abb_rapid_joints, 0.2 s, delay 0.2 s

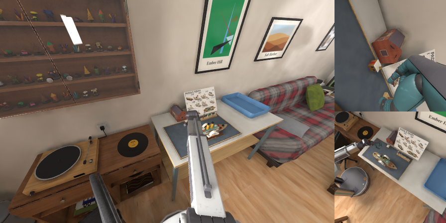R joints 24 91 103 -9 -43 -37, 699 -326 146, 4 -57 -82, 100 9 -2, 16, tips 15 23 122, 15 72 123, 6 36 87, -8 31 78, -18 32 70. Torso joints 635. Base. Camera 37 142 812, 77 -26 -58, -32 -95 0
MoveAbsJ [23.8,90.6,102.9,-9.2,-43.4,-37.5], vmax, fine, tool0;
g_MoveTo 16.4;
Set_thumb [15.0,22.9,122.3];
Set_index [15.4,72.1,122.8];
Set_middle [5.8,36.5,86.6];
Set_ring [-8.4,31.1,77.9];
Set_little [-18.2,32.3,70.2];
Set_torso [635.5];
Set_base [0.0,0.0,0.0];

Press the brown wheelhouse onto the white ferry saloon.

MoveAbsJ [19.5,87.1,142.4,-17.5,-37.7,-31.8], vmax, fine, tool0;
g_MoveTo 22.4;
Set_thumb [15.0,18.9,122.3];
Set_index [14.5,76.8,122.9];
Set_middle [5.8,36.4,86.5];
Set_ring [-8.4,31.1,77.8];
Set_little [-17.3,32.4,70.5];
Set_base [-0.1,0.1,0.0];
